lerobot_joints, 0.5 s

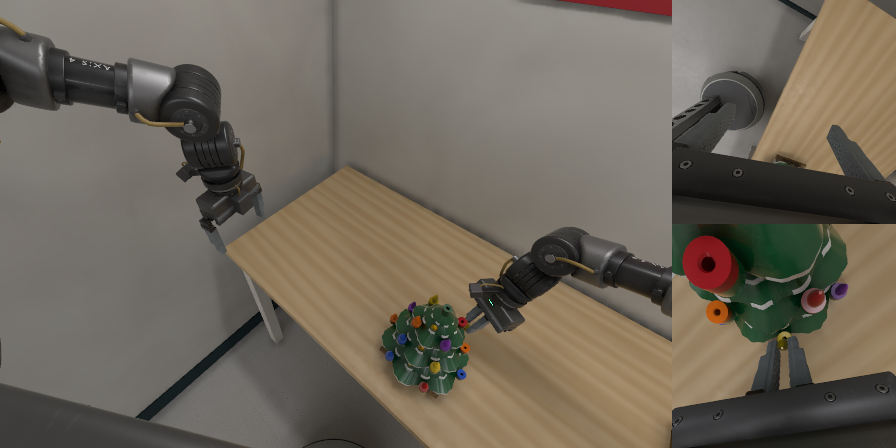R joints 69 38 -99 82 -61 6 15, 487 -247 115, -16 30 -94, 89 46 0, 11. L joints 114 38 -126 110 -64 11 49, 501 300 337, 0 0 -100, 94 -34 0, 110. Torso joints 939. Base. Camera 128 16 814, 66 13 -74, 19 -98 0
{"right_j1.pos": 68.9, "right_j2.pos": 37.6, "right_j3.pos": -98.8, "right_j4.pos": 81.8, "right_j5.pos": -60.9, "right_j6.pos": 6.1, "right_j7.pos": 14.8, "right_grip.pos": 10, "left_j1.pos": 113.9, "left_j2.pos": 37.7, "left_j3.pos": -126.0, "left_j4.pos": 109.8, "left_j5.pos": -64.2, "left_j6.pos": 10.8, "left_j7.pos": 48.6, "left_grip.pos": 100, "t1.pos": 939.0, "forward.pos": 0.0, "left.pos": 0.0, "turn_left.pos": 0.0}

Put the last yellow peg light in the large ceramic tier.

{"right_j1.pos": 67.9, "right_j2.pos": 36.9, "right_j3.pos": -99.1, "right_j4.pos": 80.7, "right_j5.pos": -60.1, "right_j6.pos": 5.4, "right_j7.pos": 14.3, "right_grip.pos": 8, "left_j1.pos": 113.9, "left_j2.pos": 37.7, "left_j3.pos": -126.0, "left_j4.pos": 109.9, "left_j5.pos": -64.2, "left_j6.pos": 10.8, "left_j7.pos": 48.6, "left_grip.pos": 100, "t1.pos": 939.0, "forward.pos": 0.1, "left.pos": 0.0, "turn_left.pos": 0.0}
